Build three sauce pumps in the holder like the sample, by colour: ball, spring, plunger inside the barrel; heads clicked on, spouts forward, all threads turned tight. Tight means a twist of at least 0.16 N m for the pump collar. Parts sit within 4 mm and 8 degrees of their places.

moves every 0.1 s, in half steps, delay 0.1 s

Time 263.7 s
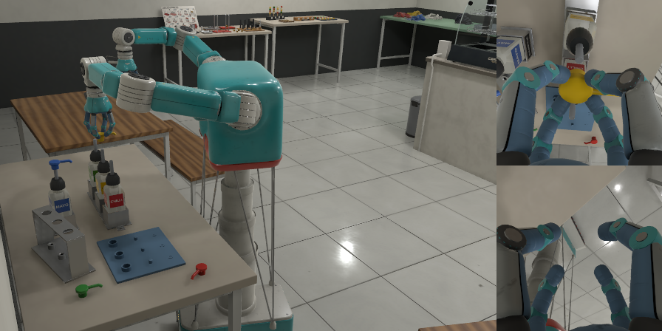C523 R376636761500600500585500553049t500469623i531500623m500531623r469500623e431590807 L383641635500600500518500598024t500516622i520500623m500478622r483500622e426591577

hold
Li472499484r522499488
Li472499484r522499488
L502498500i473499484r522499488
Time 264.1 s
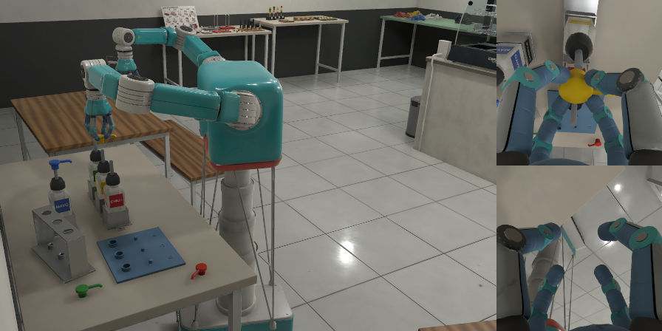C523 R376636761500600500585500553049t500469623i531500623m500531623r469500623e431590807 L382643636500600500520500598024t500516622i520500623m500478622r483500622e426592578

L504508501i473499483m500528484r522499487e500498500
L506520501i473499483r522499487
L506526501i473499483r522499487
L506530501i473499483r522499487
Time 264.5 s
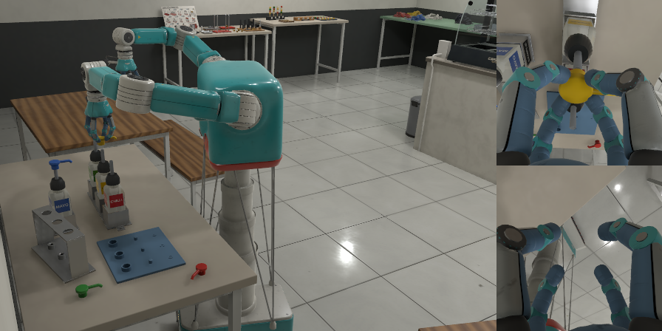C523 R376636761500600500585500553049t500469623i531500623m500531623r469500623e431590807 L383645636500600500519500598024t500516622i520500623m500479622r483500622e426592577

L504532501i473499483r522498487
L502532500i473499484r522498488
L502532500500502500500t500481488i471499482m500529482r524498486
L502532498t500478486i468499479m500532479r527498483
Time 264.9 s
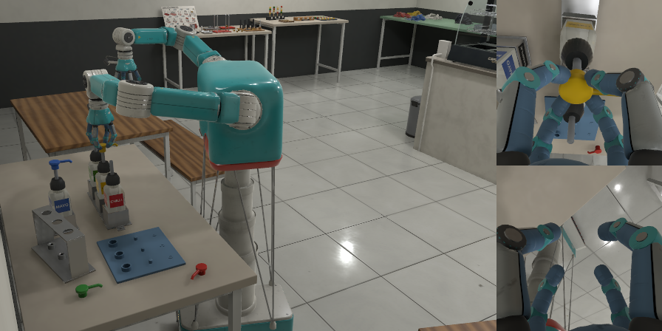C523 R376636761500600500585500553049t500469623i531500623m500531623r469500623e431590807 L383651636500600500519500598024t500516622i520500622m500478622r483500622e425596577

L502526498t500476484i466500476m500535477r531500477
Lt500475484i465500475m500536476r533500476
Lr532500476
hold
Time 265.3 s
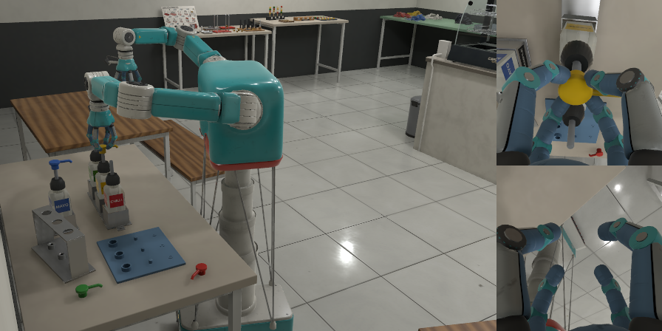C523 R377636761500600500585500553049t500469623i531500623m500531623r469500623e431590807 L383653636499600501520500598023t500515622i520500622m500478622r484500621e425596576

L502522498
L502512498
L502504498t500481489i471500483m500529484r525500484
L502500498t500493497i489500496m500511496r510500496
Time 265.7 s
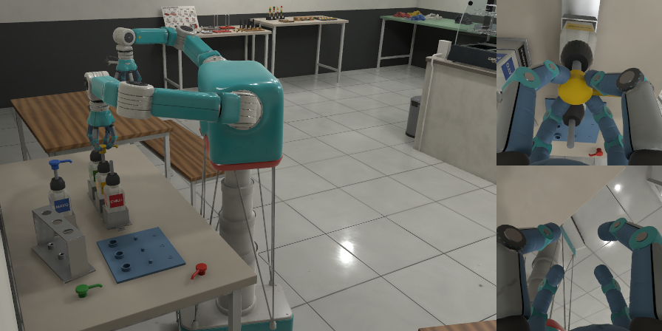C523 R376636761500600500585500553049t500469623i531500623m500531623r469500623e431590807 L383652636499600500520500598023t500515622i520500622m500478622r484500621e425596577

L502498498t500501500i501500500m500499500r499500500
Lt500502500i502500500m500498500r498500500
Lt500503500i503500500m500497500r497500500
Lt500504500i503500500m500497500r497500500
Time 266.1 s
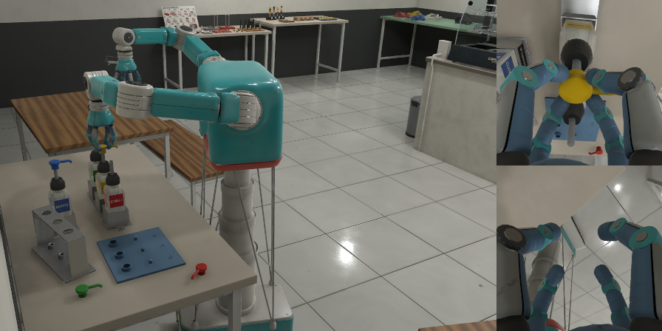C523 R376636761500600500585500553049t500469623i531500623m500531623r469500623e431590807 L383652636500600500520500598027t500517623i522500623m500477622r482500622e425596577

L502496500t500509500i506500500m500494500r493500500
L502484500i505500500
L502470500i502500500m500498500r495500501
L510460492500498500500m500501500r497500501
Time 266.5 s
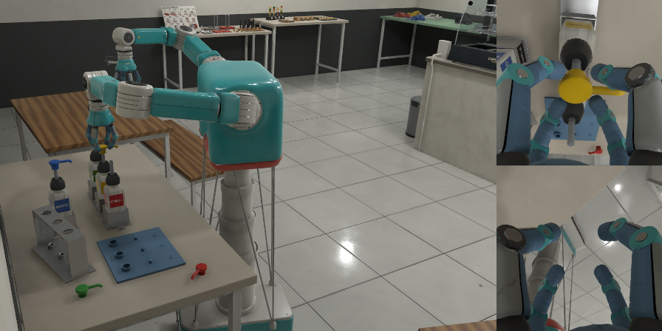C523 R376636761500600500585500553049t500469623i531500623m500531623r469500623e431590807 L383651636500600500520500598040t500525622i527500623m500472622r476500622e425596577

L522458480500496500500t500501501m500502501
L541474459500494500500
L558496442500492500500r499500500
L571510430500492500500i501500500
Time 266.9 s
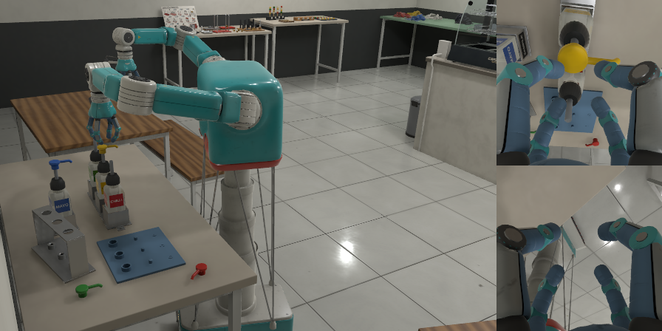C523 R376636761500600500585500553049t500469623i531500623m500531623r469500623e431590807 L388644631500600500518500598042t500528623i527500623m500472623r474500623e429592571

L576514423500490500500
L576518423500490500500
L576522423500490500500m500499500r499500501e576500425
L574530427500490500500
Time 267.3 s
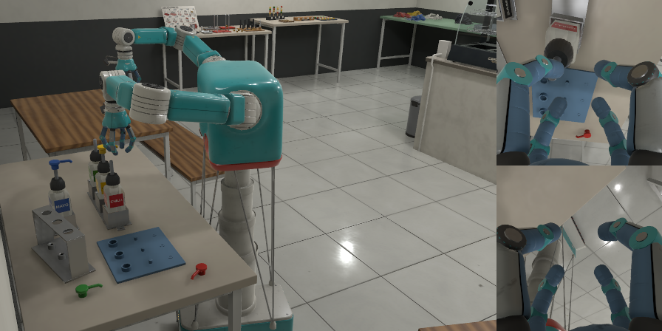C523 R376636761500600500585500553049t500469623i531500623m500531623r469500623e431590807 L403648615500600500511500599041t500528623i528500623m500473623r473500623e442592553

L574536427500490498500r499500500
L574538427498490498500
L571538428498492500500t500501500
L571540428500492500500
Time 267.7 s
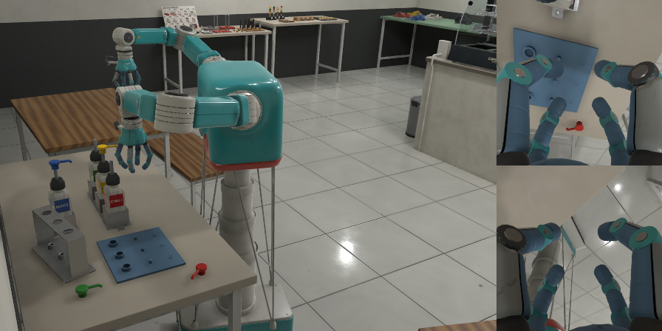C523 R376636761500600500585500553049t500469623i531500623m500531623r469500623e431590807 L418656599500600500503500600042t500528623i528500623m500472623r472500623e460594539

L572540426500490500500
L572540426500490500500
L571540428500492500500i501500500m500499500r499500500
L573540429500492500500
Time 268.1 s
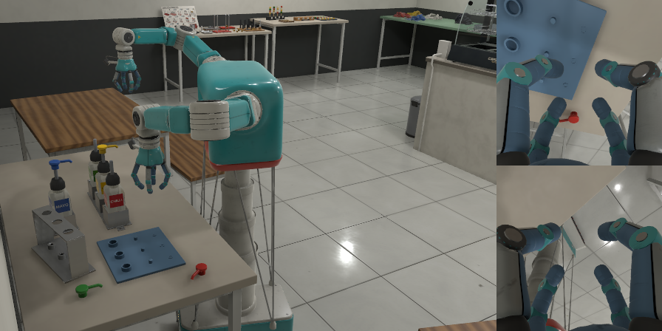C523 R376636761500600500585500553049t500469623i531500623m500531623r469500623e431590807 L433665583499600500496500600043t500528623i528500623m500472623r472500623e482595531

L571540428500490500500
L572540426498490498500
L572538426498490500500t500501500
L572540426500492500500
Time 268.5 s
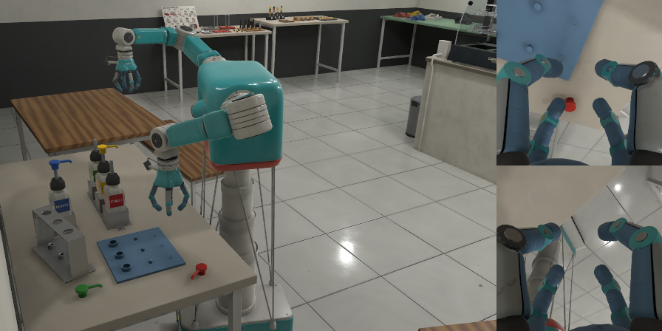C523 R376636761500600500585500553049t500469623i531500623m500531623r469500623e431590807 L449674567500600500489500599044t500529623i529500623m500471623r471500623e505591531

L573540429500492500500
L574540427500490500500e554480525
L571538428500490500500e545486521
L564534433498492500500
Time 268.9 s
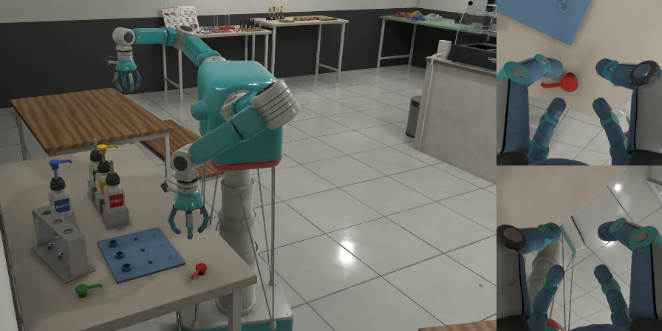C523 R376636761500600500585500553049t500469623i531500623m500531623r469500623e431590807 L464683551500600500482499598045t500529623i529500623m500471623r471500623e520585536

L556532444498492500500
L538528465
L520522483
L507512493
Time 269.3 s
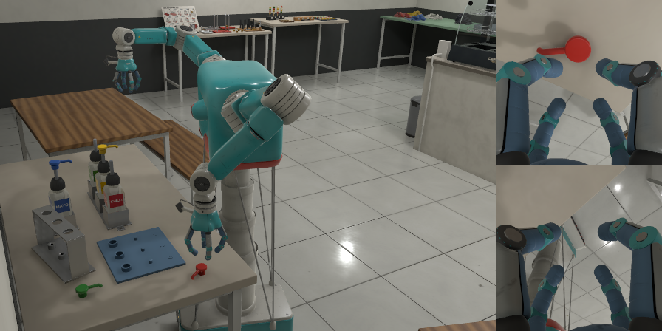C523 R376636761500600500585500553049t500469623i531500623m500531623r469500623e431590807 L475691539499600500477500597045t500529623i529500623m500471623r471500623e524583539

hold
hold
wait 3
L498498500
hold
